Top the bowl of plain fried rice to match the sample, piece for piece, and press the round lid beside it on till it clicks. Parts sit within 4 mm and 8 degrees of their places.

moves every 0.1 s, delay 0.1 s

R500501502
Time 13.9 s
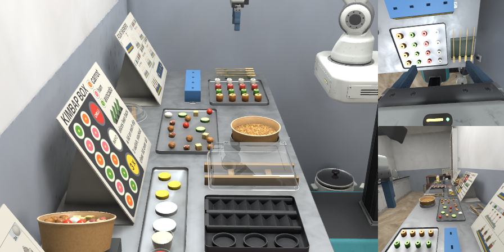C524 R549606736500600500502500600110e618494712

B504500500
B513500500
R499502501 B524500500
B532500500
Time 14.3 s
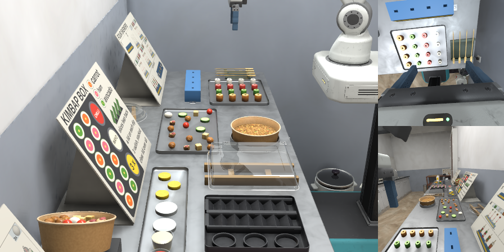C524 R543606736500600500502500600110e613494712

B532500500
B526500500
B516500500
hold
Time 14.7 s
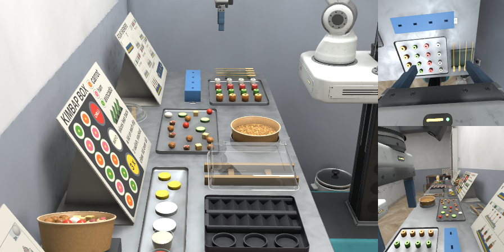C524 R532607737501600500502500600110e602494712

hold
hold
hold
hold
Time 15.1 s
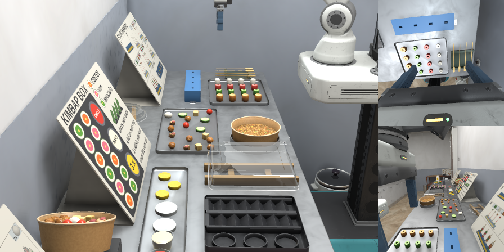C524 R532606737500600500502500600110e602494712

hold
R498500490498503499500
R494499476495507498500
R490498461492510497500
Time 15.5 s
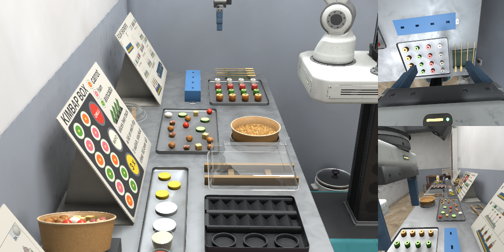C524 R531606732502600497507503600110e601495711

R488498452491512496500
R486497443490513495500
R484496438490514496500
R484496435490514496500
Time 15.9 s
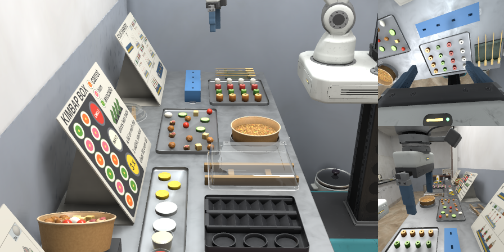C524 R525604708506598483526515595110e597495707

R484496435489513496500
R483496435489513496500
R482495434489513496500
R483495434489514496500
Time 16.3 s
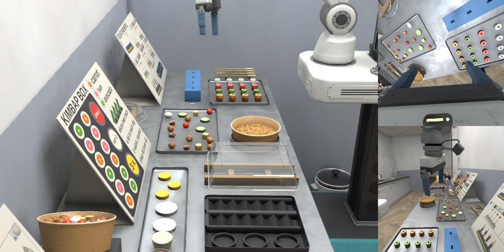C524 R518602681507595468545525586110e592497700

R483495435489514496500
R483494435489513496500
R482494435489513496500
R482494435489514496500
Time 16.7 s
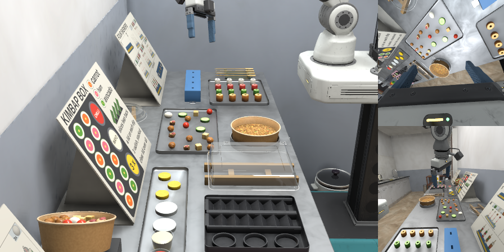C524 R510599653505589454562533571110e587500693

R482495435490514496500
R482494435490514496500
R482494435489514496500
R482494436489514496500
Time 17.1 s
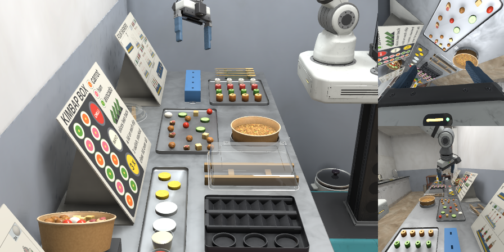C524 R503597625500581442577537552110e582504685

R481494436489513496500
R481494436489513497500
R482495436490514497500
R482494436490514496500
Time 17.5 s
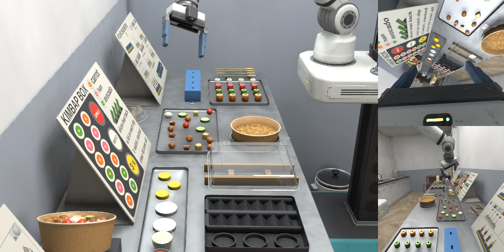C524 R494594598492573432587538530110e576510674

R481493436489514496500
R480494437489514496500
R481494437489514496500
R482494437490514497500
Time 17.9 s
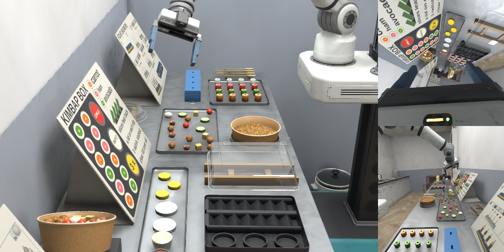C524 R486592570483563424594534507110e572519662

R482494438490514497500
R482493439489514496500
R482494441489514496500
R484495448490514496500
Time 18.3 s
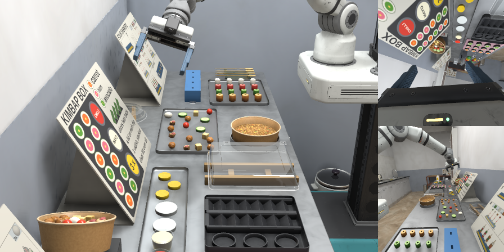C524 R478589544471554421595528484110e568533648

R488496457490513497500
R492496471492511498500
R495498483494508498500
R498499494496505499500
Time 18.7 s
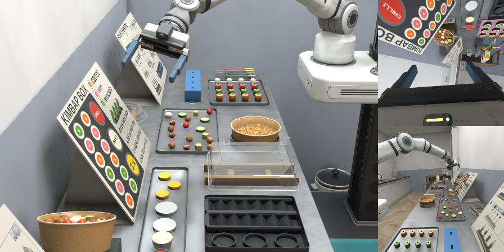C524 R473587528461548421592521467110e567544639

hold
hold
hold
hold
hold
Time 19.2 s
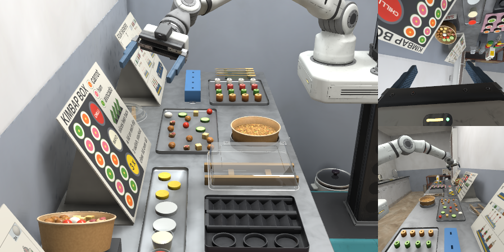C524 R473587528460546421591520465110e567545639

R502502505
R502502506
hold
hold
hold
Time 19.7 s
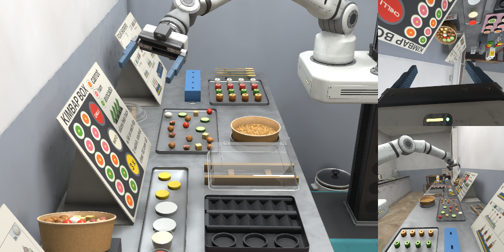C524 R473587528460546421591520465110e566545639

hold
R509508513505495501460
R515515524510489502460
R521521535514484503460
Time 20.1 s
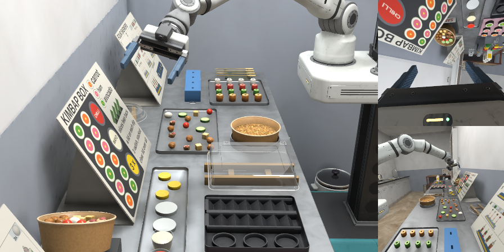C524 R475590532464551422593524473101e567542641

R524526542517481504460
R528531549519480504460
R530534554520480504460
R531537556520480503460
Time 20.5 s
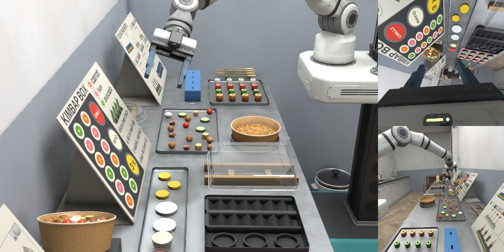C524 R486602551481569430594532507065e569531649

R530539555520479503461
R529540554521479504500
R528541554521480504500
R528543553520480504500
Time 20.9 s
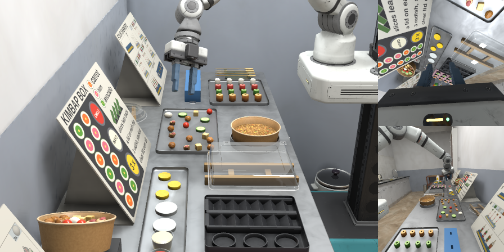C524 R499618573495586449585530543029e571525654

R526545552520480503500
R524547550521480503500
R522548547521480504500
R518546540520479504500
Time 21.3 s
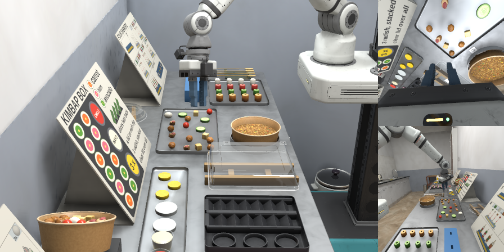C524 R509637593501597475567517572026e571525654

R513540532519480504500
R509531523516484503500
R506520515512489502500
R503510508
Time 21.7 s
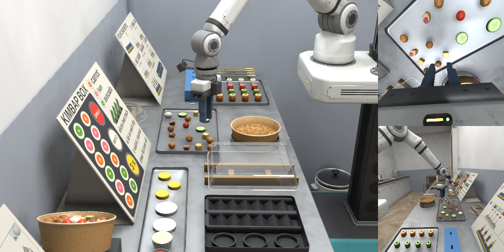C524 R513650603501600498547501588026e570529650

R501504503502498501500
hold
hold
R498508504500503500500
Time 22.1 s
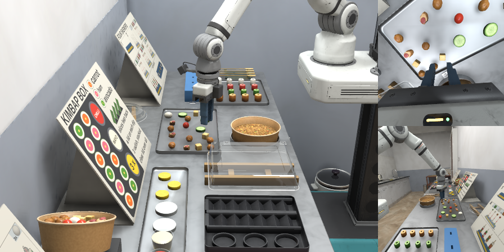C524 R514651604500600500545500589026e570529649

R497517507500505500500
R497523507500506500500
R499524505500505500500
R499520503
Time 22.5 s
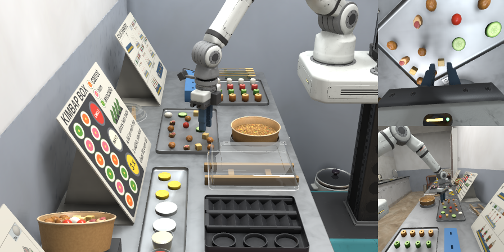C524 R513659606500600500552500585026e567534648

R500515502
R500509501499500500500
R501506501499500500489
hold
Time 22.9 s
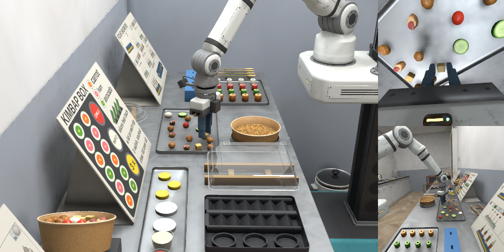C524 R513663606500600500552500585025e565537647

hold
hold
R500499501500500500497
R500490502
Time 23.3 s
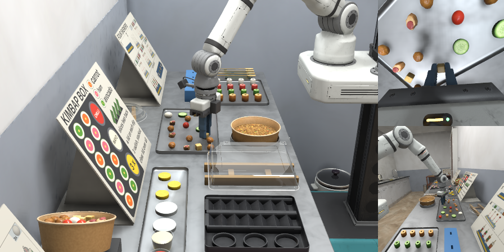C524 R513663606500600500552500585017e565537647

R501479501
R508469500500498500500
R517466498500496500500
R533470495500494500500
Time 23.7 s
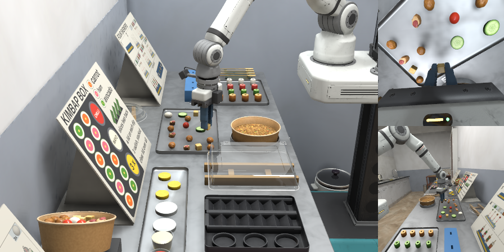C524 R516652605499600500550500587016e571528650

R547478492500493499500
R556488490500493499500
R558495489500493500500
R559499489500492500500
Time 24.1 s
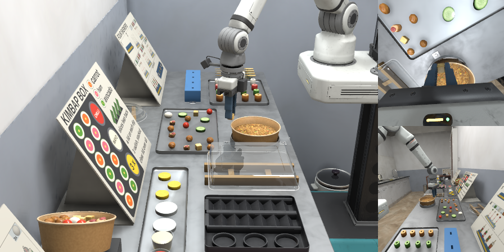C524 R538645601499600500541500591016e584518649

R557500490500492499500
R551503491500492499500
R542505493500493499500
R529508495500494499500
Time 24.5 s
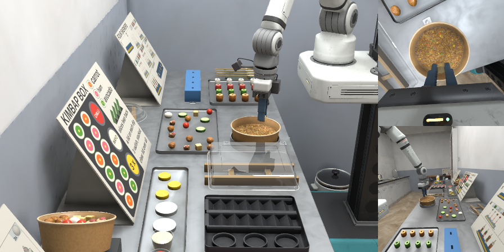C524 R559646596500600500530500595016e595513646

R516509498499496500500
R506507500
R501503501500499499500
hold
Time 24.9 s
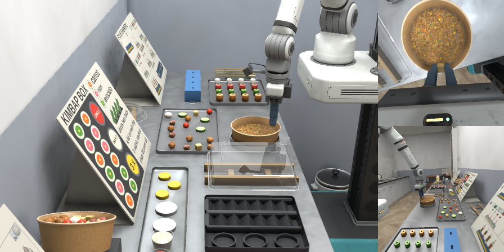C524 R563648595500600500526500596016e596514644

hold
R500508500
R499514499
R499516500
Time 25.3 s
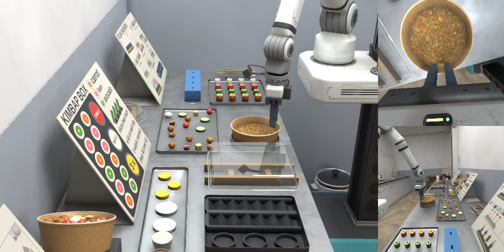C524 R563651595500600500526500596016e595516642

R500512501
R501508502
R500504501
R500502501
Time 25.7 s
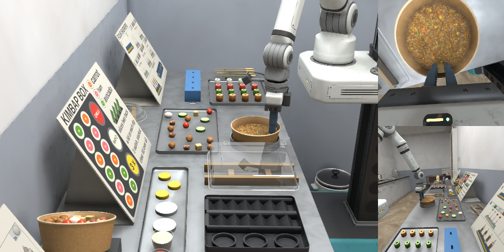C524 R563655595500600500526500596016e594518641

R500502501500500500505
hold
hold
hold
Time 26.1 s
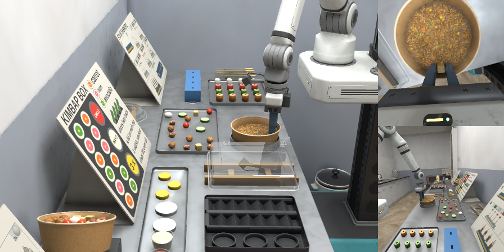C524 R563655595500600500526499596021e593518640

R500498502
R500488502
R498478501499501500500
R485479499499507500500
R470488497500513500504
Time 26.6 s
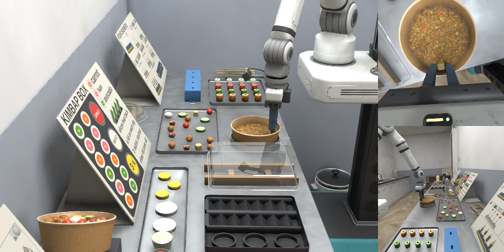C524 R562649595500600500528500596021e595514644

R453496493500519500500
R443499491500523500500
R438501491500525500500
R438502491500526500500
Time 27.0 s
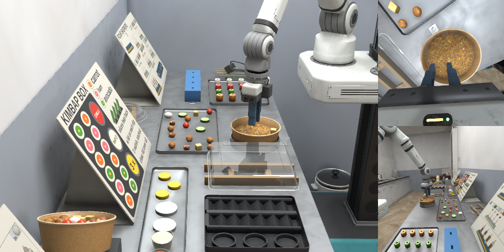C524 R542647591500600500555500584025e584522643

R438505491500526500500
R440508492500525501500
R449514493499525501500
R461519495499525501500
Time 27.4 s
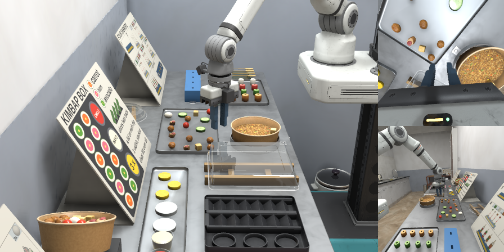C524 R516649587500600501582499558025e571536641

R477520497500520501500
R490518499500513501500
R498510500499507500500
hold
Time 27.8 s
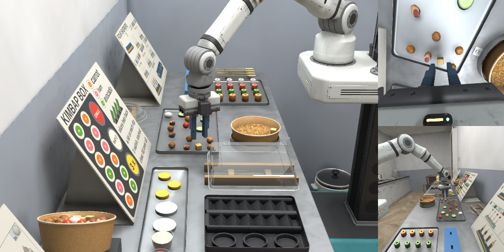C524 R507657586500600501594500535025e566545639

hold
R501501502
R501502502
R500506503500501500500
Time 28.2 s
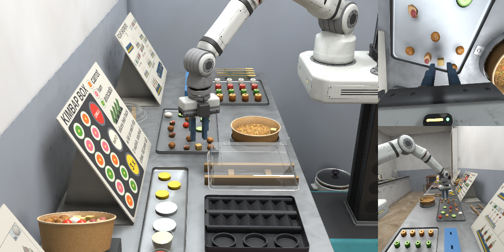C524 R507657586500600500594500534025e566545640

R499512503500503500500
R499514502
R500513502
R501509502
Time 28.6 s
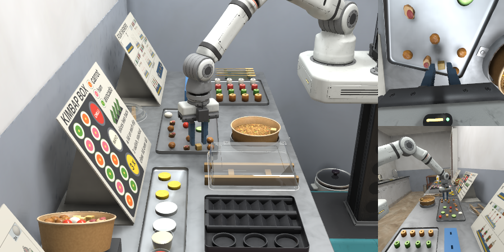C524 R507662586500600500595500531025e565548639

R501506501500500500489
hold
hold
hold
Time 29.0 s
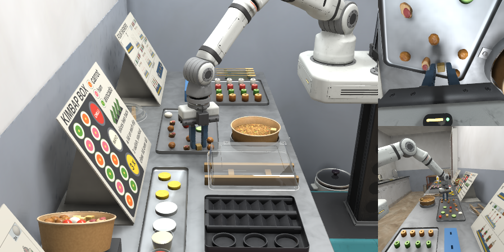C524 R507663586500600500595500531017e565549638

R501498502
R501490502
R502479502500500500497
R508469504500501500500
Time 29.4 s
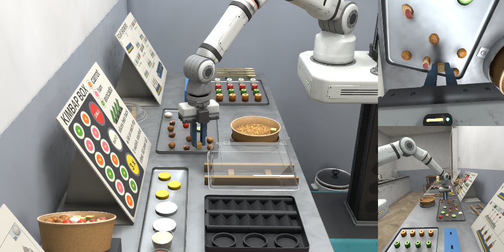C524 R507659586500600500595500531017e566546639

R518465506500502500500
R536469510500502500500
R551478515500503500500
R560488517500503500500
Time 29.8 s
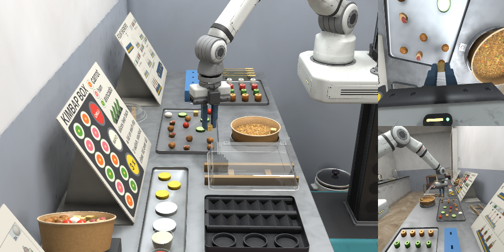C524 R521646590500600500596500528016e575529643

R562495518500503500500
R562500518500503499500
R561501518500504499500
R554502516500504499500
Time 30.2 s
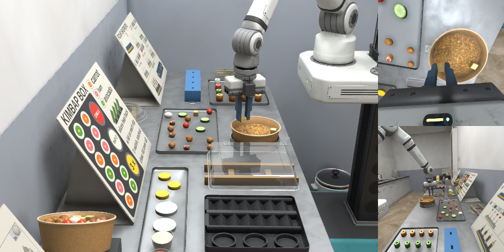C524 R547645597499600500597501523016e589516647

R545504513500503499500
R530508509500502499500
R517510506500502499500
R507508503
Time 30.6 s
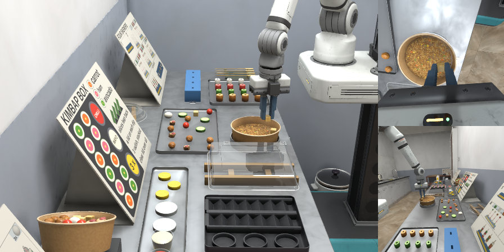C524 R561647601500600500598500519016e595512647

hold
hold
hold
R501508501
R502515501
